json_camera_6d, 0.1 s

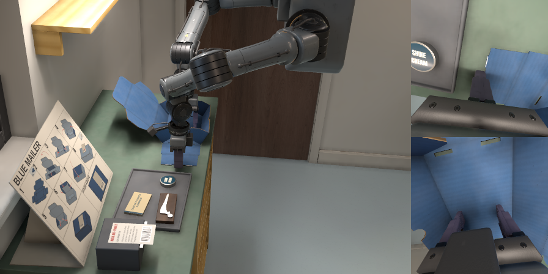R -79 -46 1971, -3 86 52, -100 -5 2, 70. L -90 90 1749, -3 87 49, 3 -49 87, 0. Base. Camera 993, 3 -86 -51
{"right": {"position": [-0.079, -0.046, 1.971], "rotation": [-0.038, 0.516, -0.856, -0.999, -0.046, 0.017], "gripper": 0.070}, "left": {"position": [-0.090, 0.090, 1.749], "rotation": [-0.999, -0.042, 0.010, 0.029, -0.491, 0.871], "gripper": 0.000}, "base": [0.000, 0.000, 0.000]}

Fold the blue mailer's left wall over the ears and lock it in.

{"right": {"position": [-0.078, -0.039, 1.975], "rotation": [-0.038, 0.514, -0.857, -0.999, -0.046, 0.016], "gripper": 0.070}, "left": {"position": [-0.089, 0.088, 1.755], "rotation": [-0.999, -0.040, 0.011, 0.033, -0.594, 0.804], "gripper": 0.000}, "base": [0.000, 0.000, 0.000]}
